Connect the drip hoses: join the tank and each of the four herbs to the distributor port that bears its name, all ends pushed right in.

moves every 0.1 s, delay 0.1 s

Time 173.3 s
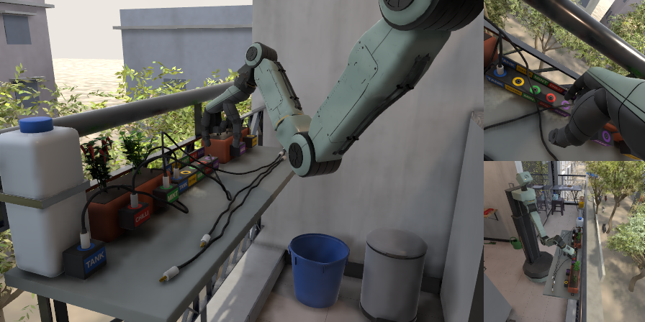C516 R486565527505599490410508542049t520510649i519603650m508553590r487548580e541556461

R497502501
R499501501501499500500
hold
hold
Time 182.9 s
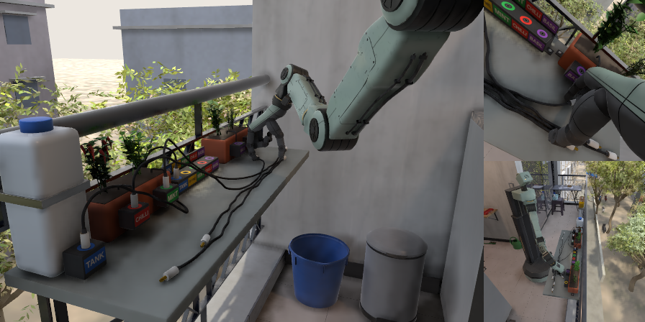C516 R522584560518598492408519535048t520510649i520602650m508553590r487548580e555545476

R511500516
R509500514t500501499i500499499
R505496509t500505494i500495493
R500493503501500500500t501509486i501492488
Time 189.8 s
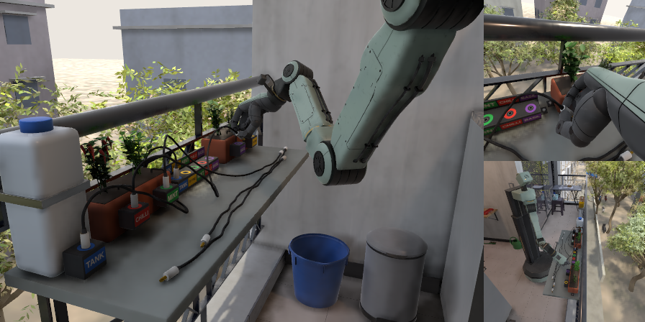C516 R497566544457588481454497589000t522543628i524568631m508554576r487552568e555562458

R487501485495514511500t502507497i502492495
R487502485496514511500
R486503485497513512500m500500501r500499500
R485503485497513512500t501507497
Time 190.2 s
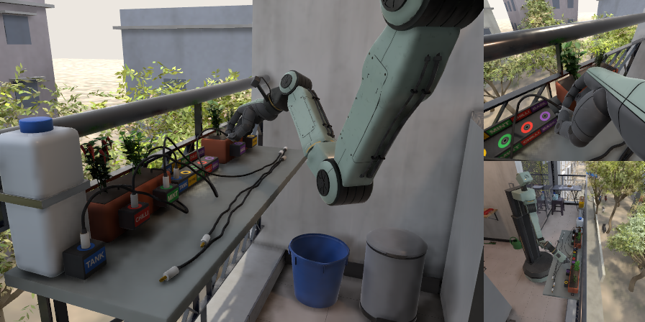C516 R490567538439578486475498597000t523542628i525568631m508555575r487553567e556569446

R485503485498514512500t501508497i501491495
R484504486499515512500t501507497i501492495
R484505486499514512500t501508497
R484506487500514513500t501507497
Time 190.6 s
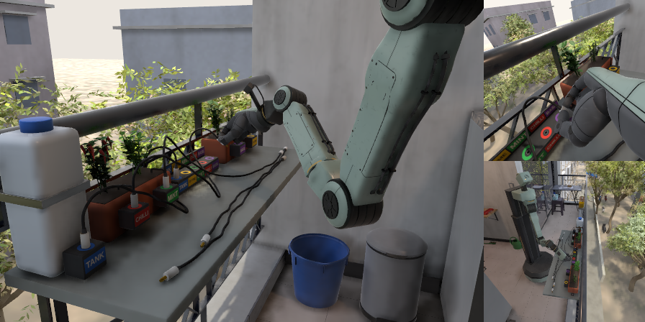C516 R483567532424565498496498600000t523542628i524568631m508555576r487552567e556575432

R484507489501514513500
R485507491501514512500t501509496i502491494
R486507492501515512500t501511495i502489493r500500501
R489507493502514512500t501509496i502491494
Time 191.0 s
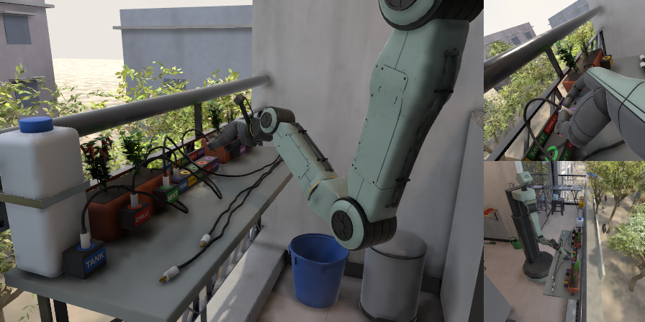C516 R476569528415550516518499598000t523542628i524568631m508555576r487552567e558578418

R491506495503513511500t501511495i502488493
R492505497503513510500t501508496i502491494r500500499
R493504497503511509500t501507497i502492495
R496502498503507506500
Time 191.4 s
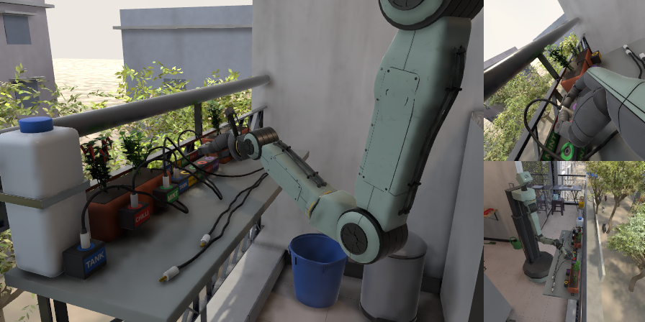C516 R472571526413535535538500593000t523542628i524568631m508555576r487552567e560579411

Rt500507497
Rr500500501
hold
hold
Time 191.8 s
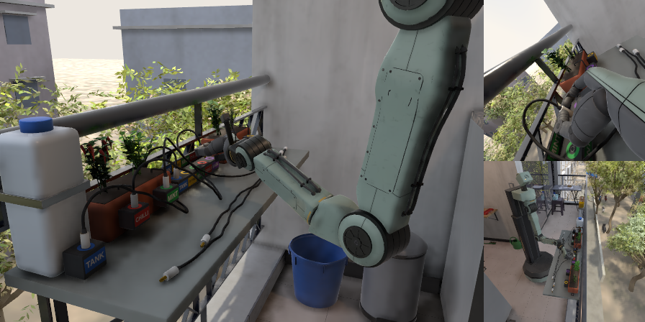C516 R471572526414529541543500590000t523542628i525568631m508555576r487552567e560580409

R498501501501500504500
R496503502502500509500
R496506501503500511500
R498507500503500510500
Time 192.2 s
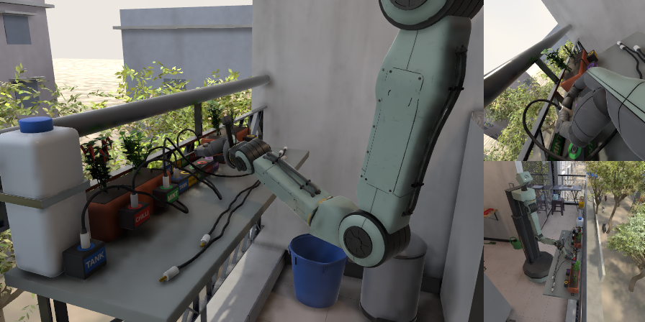C516 R470572527412523542543501590000t523542628i525568631m508555576r487552567e560580409

R499504500502500507500
R500501500
hold
hold
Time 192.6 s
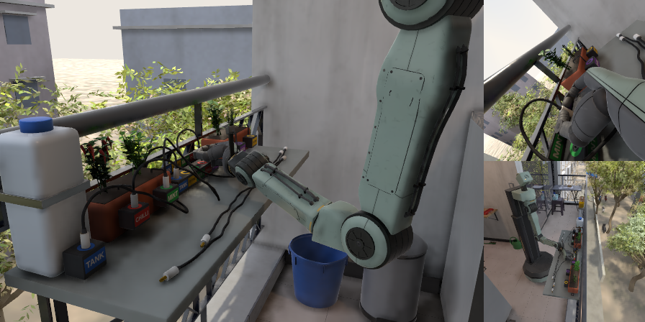C516 R469573527410512542543503590000t523542628i525568631m508555576r487552567e561580408

hold
R501501499498501503500
R502501499497501505500
R501502499498500504500
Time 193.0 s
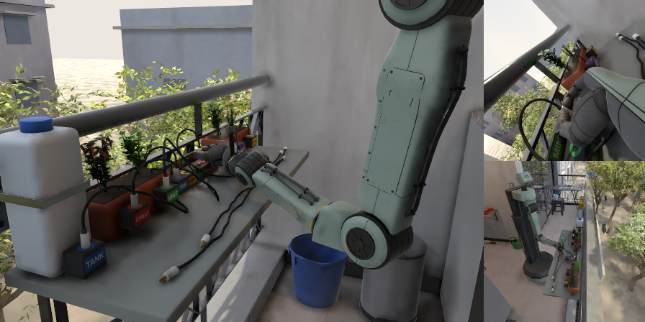C516 R469573527410511543543505590000t523542628i525568631m508555576r487552567e561580408

R501502500
R500503500
R500503500
R500503500
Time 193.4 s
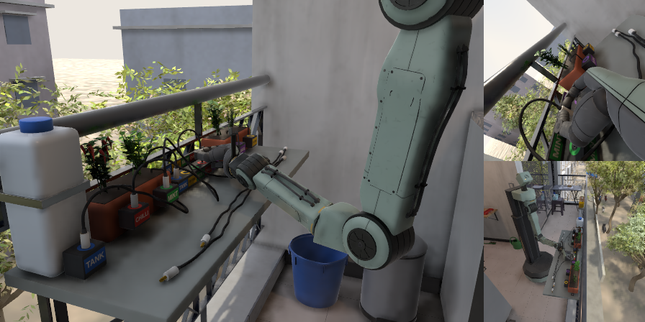C516 R469574526410509542543508590000t523542628i525568631m508555576r487552567e562580408

R500503500
R500502500
hold
Rt501508497i502490494
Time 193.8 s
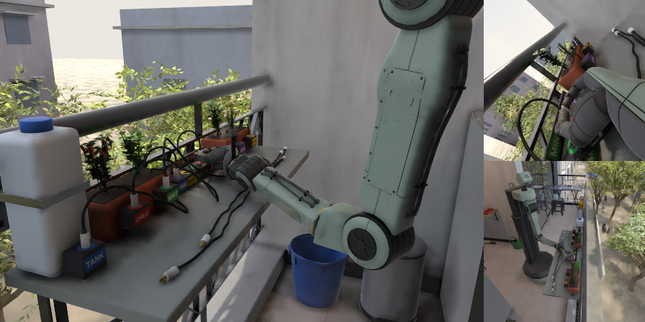C516 R469575526410509542543508590000t523542628i525568631m508555576r487552567e562580408

Rt501510496i502488493
Rt501513494i502486491
R500503500t501511495i501488492
R500505500499500499500t501513494i502486491
R502505499497500494500t502514493i504484490
R503504499495500489500t502516492i504483489
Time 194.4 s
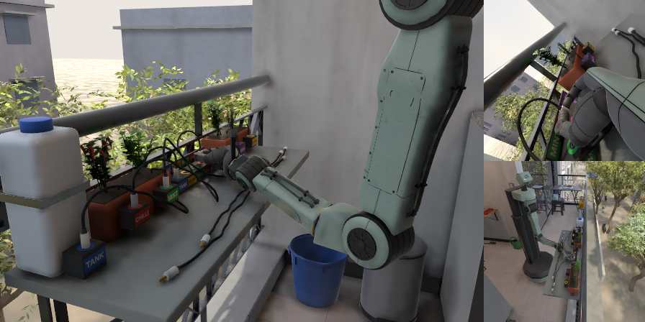C516 R469575527410509542543508590000t523542628i524568631m508555576r487552567e561580408

R502504499494499487500
R502503498494499487500
R503504498494499486500t500516492i504483488
R503503498494498487500
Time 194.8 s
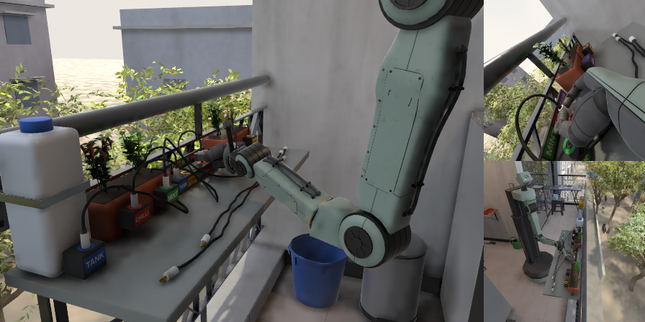C516 R470577526413528540544507590000t524542628i524569631m508555576r487552567e560580409

R503504499496493491500
R503505499498487496500
R504506500499485499500
R503506500499485500500
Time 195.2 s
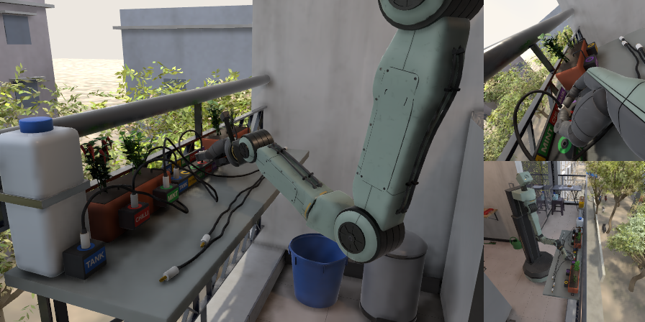C516 R470577526413540529535506594000t524542629i524569631m508555576r487552567e559579412

R503505499499490499500
hold
R502505498
hold
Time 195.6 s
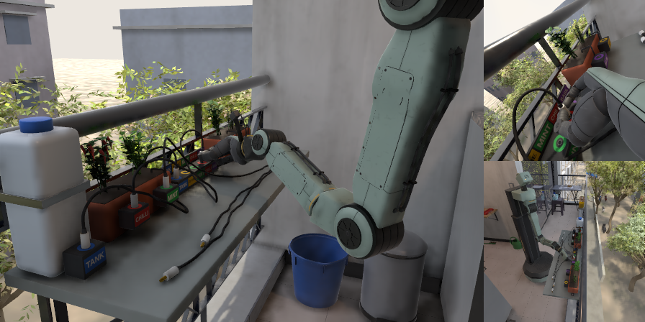C516 R471577526410540516521506598001t525542629i524569631m508555576r487552567e559579414

hold
R500505498504499498500
R499506498507500496500
R500507498505506497500
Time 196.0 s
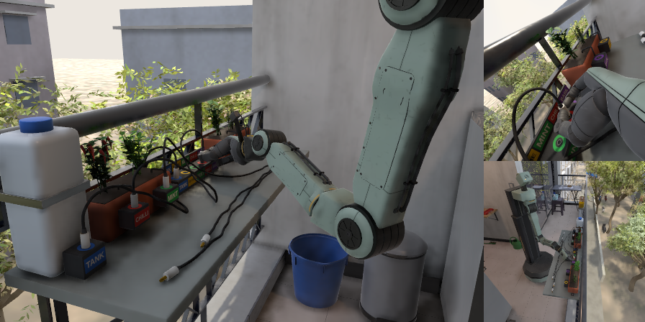C516 R471577526410541517520503598001t525542629i524569631m508555576r487552567e560579414

R500507498501512499500
R500507498499514499500
R500506498499515499500
R500505498500512500500t498516491i504482487
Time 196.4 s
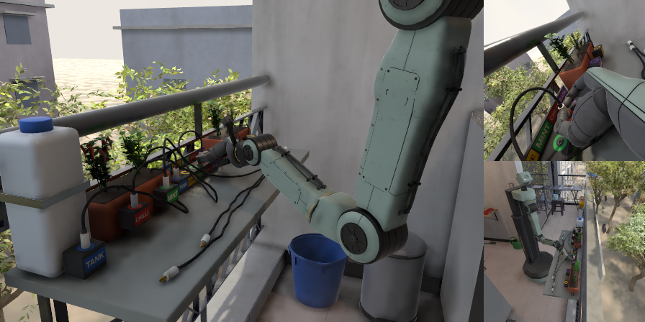C516 R471578526415542531534499594001t525542629i524569631m508555576r487552567e560579411

hold
hold
hold
R501503500t499508496i502490494
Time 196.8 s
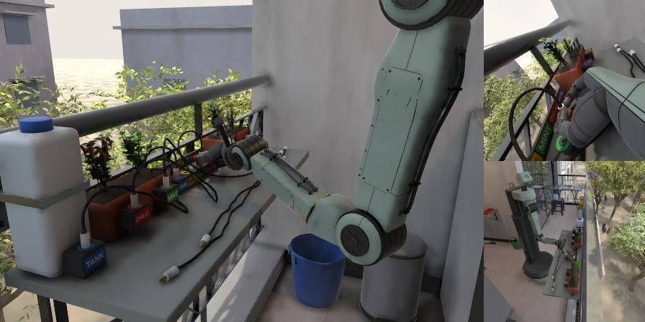C516 R471578526418541540543498590001t525542629i525569631m508555576r487552567e559579410

R501502500t499500500i500499500
R500499500t500499500i500501500
R499495501t500499500i499501500
R498490502499500500500t500499500i499501500
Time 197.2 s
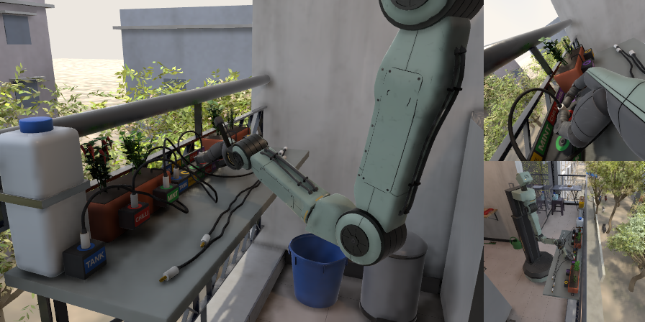C516 R471578526418542540543499590002t524541629i525570631m508555576r487552567e559579410

R498486502t498505498i500495497m500498514r500497512
R499488501t499514494i502487493m500498510r500497509
R499493501t501516493i503486492m500500503r500499502
Rt501514493i502488493m500500496
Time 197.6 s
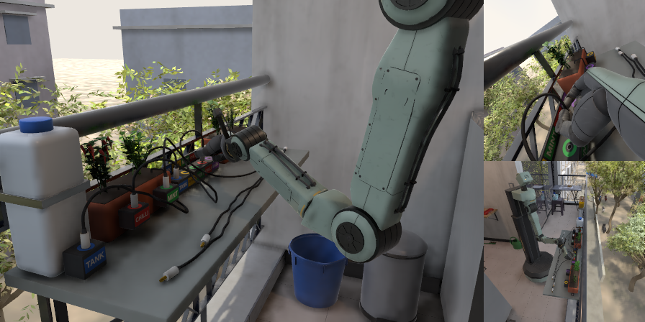C516 R470573526418542539543500590000t523544628i525566629m508552586r487549576e558579412

Rt501514492i502487493m500500496
R501499500t502515492i503487493m500500496r500501497
R501501500i503486492
R501504500t501516492i501485492
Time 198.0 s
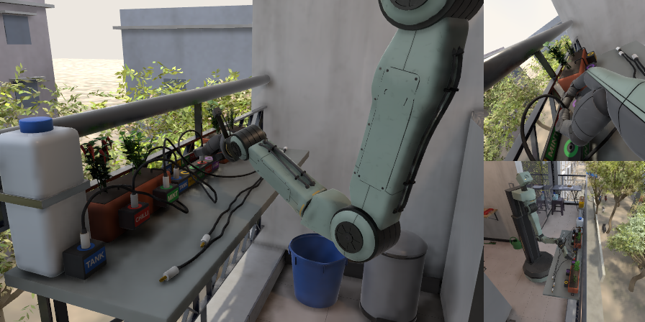C516 R469573526418542539543500590000t523545628i525565629m508553580r487550571e557579413

R501508500499500500500t502517491i503485491
R501512500m500500501
R501515500499499499500t502518490i503484490
R501519501499494499500t502519490
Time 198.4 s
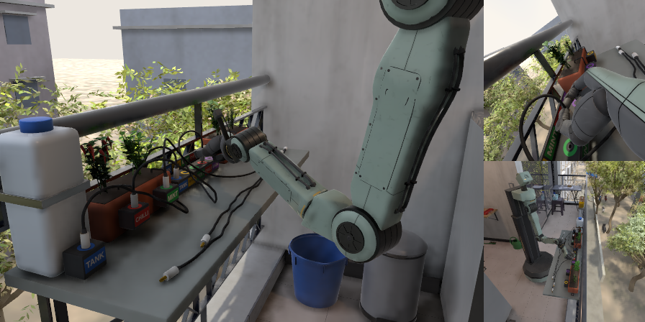C516 R470574526418541539543500590000t523545627i526565629m508553579r487550570e557579412

R501523501499488499500
R501526501499486499500i503483490
R501526502498486498500t502520490
R502525501498489498500
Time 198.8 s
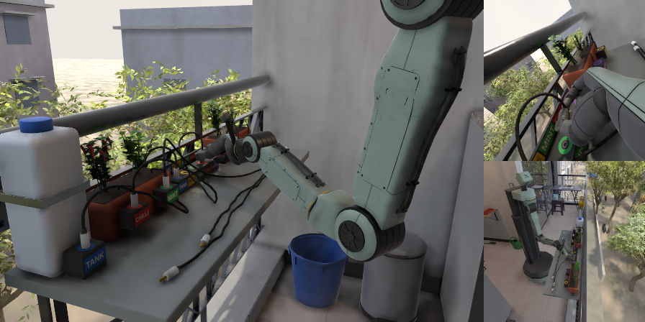C516 R469576526412540526527498596000t524545627i526565628m508553580r487550570e559579413

Rt502521489i504482490m500500499
Rt502522488i504481489
hold
hold
R502519499t502523487i504480488m500501499r500501499
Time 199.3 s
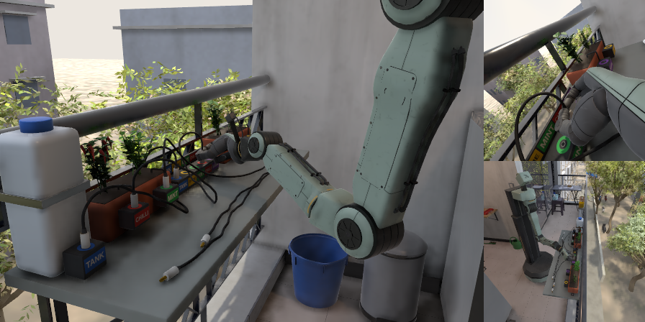C516 R469576526411541520521498598000t524545627i525564628m508553579r487550570e559579414

R501509499t502524487m500501498r500501498
R501501500t502522488i504481489
R501495500t501521489i503482489m500500498r500501498
R500493500t501520489i503483490
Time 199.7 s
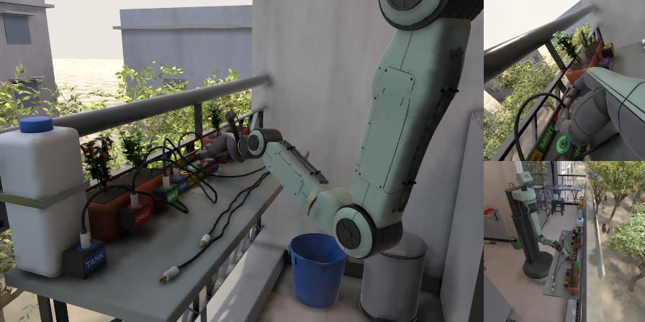C516 R469575526412543519521499598000t524545627i525564629m508554577r487551569e559579415

hold
Rt502516491i503486491m500500501r500499501
Rt500506496i500497496m500499506r500498505
Rt499495500i499508500m500500508r500497509
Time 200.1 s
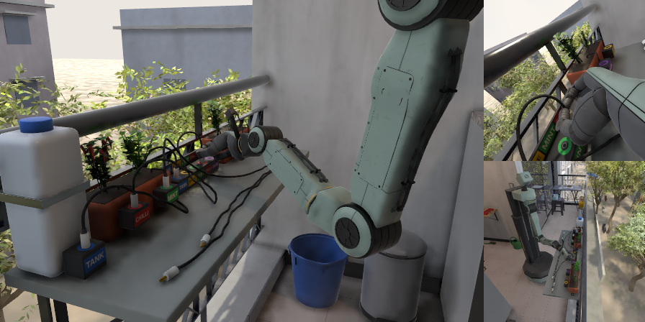C516 R469574526411542519521500598000t523546628i525565630m508554576r487552568e559579415

Rt500491501i499510501m500499507r500500508
Rt500491501i499510501m500500504r500499507
Rt500495501i499505501m500500503
Ri500501500m500500505
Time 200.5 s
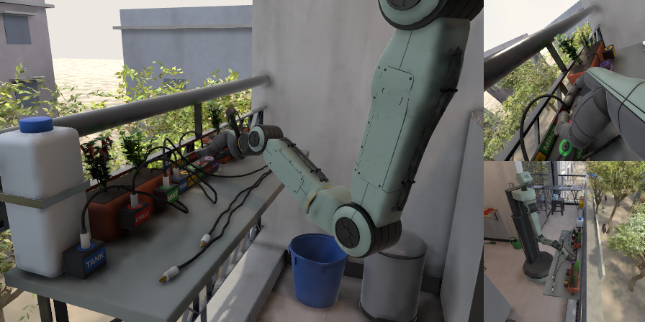C516 R469573526411542519521500598006t523538629i524575630m508553585r487550578e558579415

Ri500499500
hold
hold
hold
R501500500t500504500i500496500
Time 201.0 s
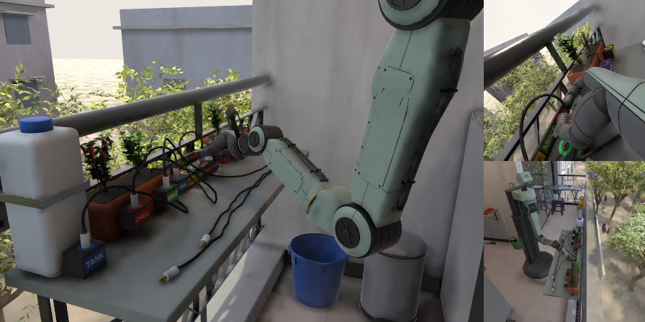C516 R469574526411542519520500598008t522536629i524576631m508553590r487548580e558579415

R502500500i500495500
Rt500504500i501495500
R501501500499500500500i501495500
R500502500t500502500i501495500
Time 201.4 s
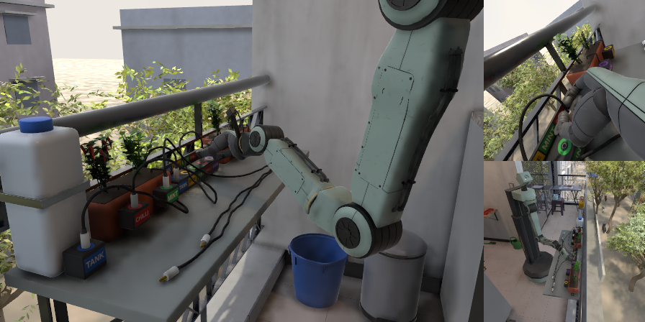C516 R470574526411542519520500598002t522541629i524571631m508553590r487548580e559579415

R500503501t500503500i500495500
R500505500t500504500i500495500
R500506500t500500499i500499499
R500510500t501512493i502488493m500500498r500500498
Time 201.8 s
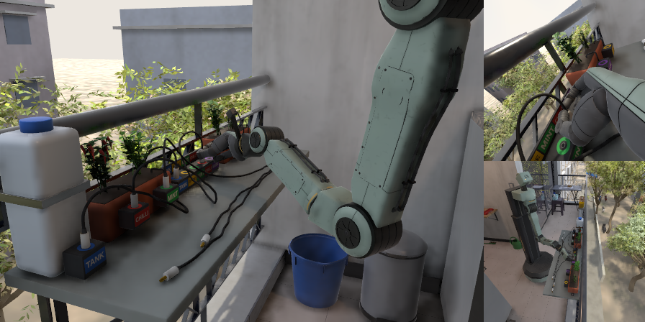C516 R470575526411542518520500598000t523543629i525566631m508553590r487548580e559579415

R500513500500501500500t503524486i505478485m500499496r500500496
R500517499499506499500t504531480i507472478
R500520499499512499500m500500496r500500496
R500521498499514499500m500500496r500500497
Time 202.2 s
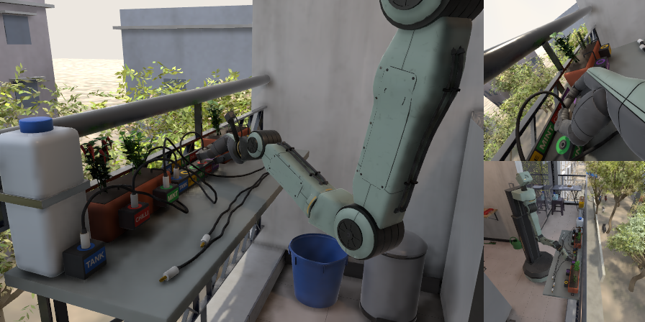C516 R469576526412541524526499596000t525545627i525564630m508552586r487549576e559579414

R501524498498515499500m500500496r500500497
R501524499497511499500m500500496r500501497
R502524499497505499500
Rt502528483i506473480m500500496r500501497
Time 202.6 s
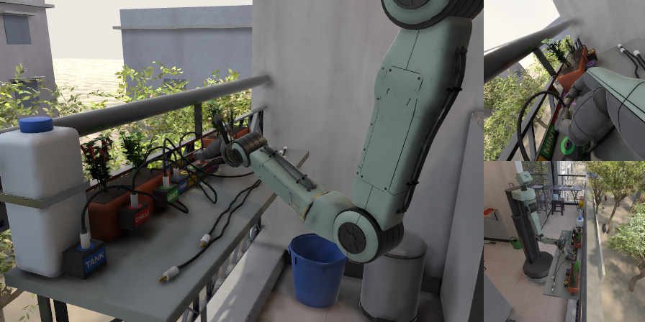C516 R469576527417540539542499591000t525546626i526565629m508552581r487549572e558579412

hold
Rm500501497r500501497
R502518500t502524486i505476483
R501509500t501522488i504478485m500502498r500502498
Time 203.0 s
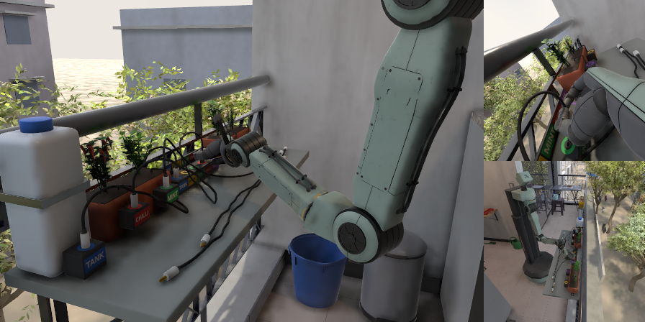C516 R469576527417541539543499590000t525546626i526565629m508553577r487550568e558579412

R501501500t501520489i504479487
R501495500499501500500t501519490i504481488
R501493500t501518490
Rt501518490i504482488
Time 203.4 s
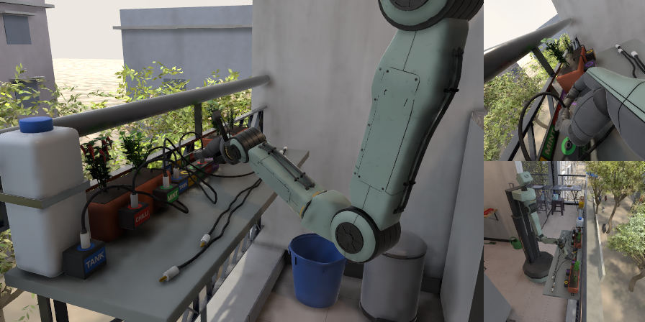C516 R469575527419543539543501590000t524546627i525565630m508554575r487552567e557579413

Rt501515492i503485490m500499502r500499502
Rt500505497i501496496m500499506r500498506
Rt499495500i499507499m500498512r500499508
Rt499492501i498510500r500498510
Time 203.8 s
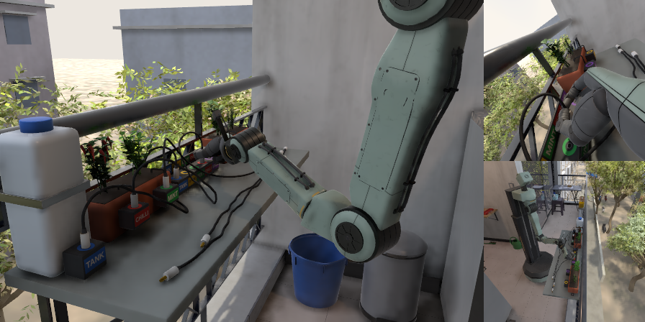C516 R469575527418542539544501590000t522545627i525566631m508553580r487550571e557579412

Rt500491501i499511500m500498505r500498507
Rt500495502i499506501m499500503
Rt500499501i500501500
Rm500501502
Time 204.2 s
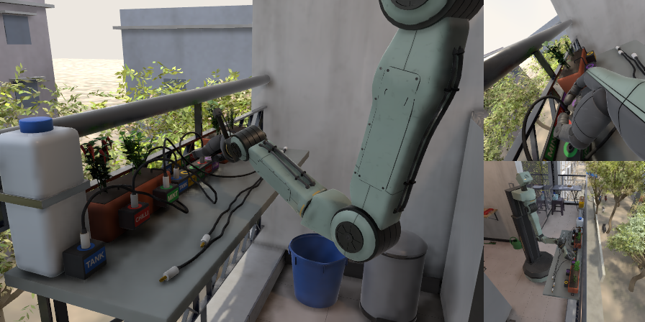C516 R470574527418542539544500590008t522536629i523577631m508551588r487548579e557579413

hold
hold
R502500499t500499500i500501500
R511499496
R522497493500499499500t500498500i499502500
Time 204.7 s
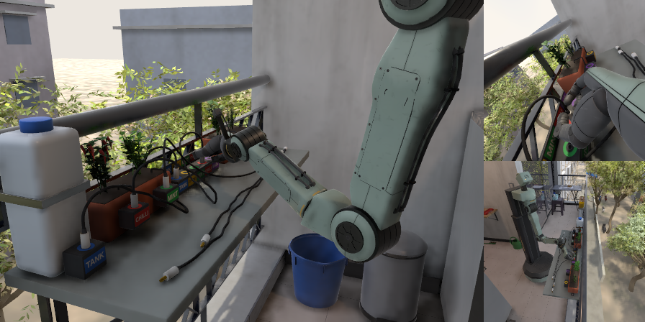C516 R470574526418542539544500590008t522537629i524576630m508552590r487548579e558579411

R524497493498495496500t500495500i499505500
R521497497497491493500t500491502i499508500
R521496502496489490500t500493501
R523495504496488488500t500496499
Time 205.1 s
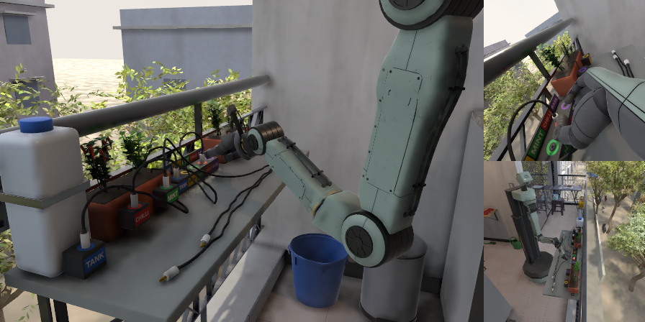C516 R479573524418548533537500593016t522531629i523582631m508552590r487548579e562580409

R523494507497487488500
R522494511498486488500
R520494515498486488500
R519495518498487487500
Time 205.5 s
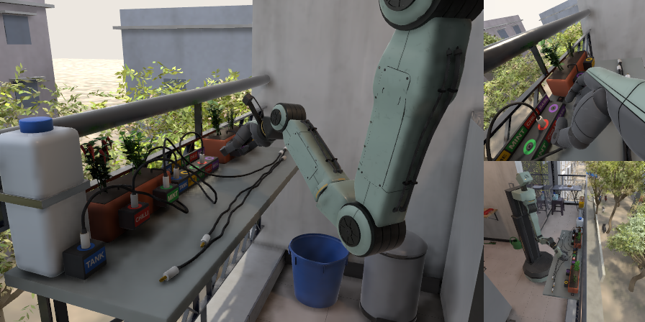C516 R489571526424563515519500598022t522528629i522585631m508552590r487548579e560579417

R518496519499487487500
R517496519500487487500
R516496519501487487500
R516497520501487488500
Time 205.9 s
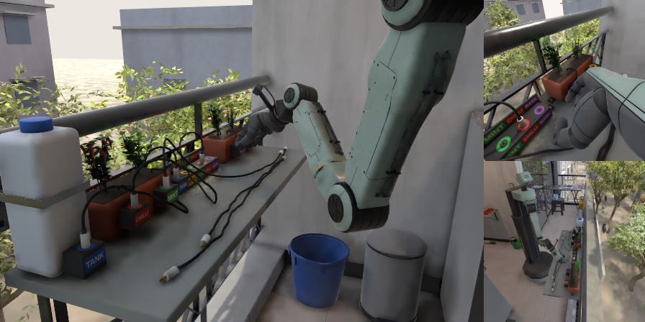C516 R498570533436576499498500600022t522528628i522585631m508552590r487548579e559574433

R516497521502487488500
R516497521503487488500
R515497520503488488500
R515498520503488488500
